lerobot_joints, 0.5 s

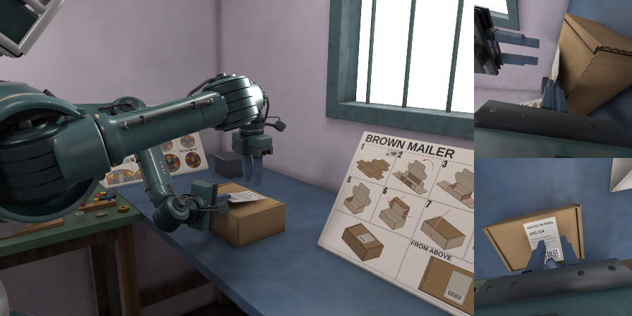R joints 101 11 -106 59 106 -84 47, 580 -73 138, 1 -1 -100, -4 -100 1, 30. L joints 90 -16 -127 87 29 -108 40, 507 -49 96, 94 31 -15, -16 1 -99, 0. Torso joints 340. Base. Camera -71 -804 451, 61 75 -25, 77 -64 -2
{"right_j1.pos": 101.5, "right_j2.pos": 11.1, "right_j3.pos": -106.3, "right_j4.pos": 58.6, "right_j5.pos": 106.3, "right_j6.pos": -84.1, "right_j7.pos": 47.3, "right_grip.pos": 27, "left_j1.pos": 90.4, "left_j2.pos": -16.3, "left_j3.pos": -126.6, "left_j4.pos": 87.0, "left_j5.pos": 28.9, "left_j6.pos": -108.1, "left_j7.pos": 39.9, "left_grip.pos": 0, "t1.pos": 340.3, "forward.pos": 0.0, "left.pos": 0.0, "turn_left.pos": 0.0}

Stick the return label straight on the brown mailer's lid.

{"right_j1.pos": 94.6, "right_j2.pos": 3.2, "right_j3.pos": -106.1, "right_j4.pos": 45.7, "right_j5.pos": 104.6, "right_j6.pos": -82.6, "right_j7.pos": 43.2, "right_grip.pos": 27, "left_j1.pos": 90.4, "left_j2.pos": -16.2, "left_j3.pos": -126.6, "left_j4.pos": 87.0, "left_j5.pos": 28.9, "left_j6.pos": -108.0, "left_j7.pos": 39.9, "left_grip.pos": 0, "t1.pos": 340.5, "forward.pos": 0.0, "left.pos": 0.0, "turn_left.pos": 0.0}
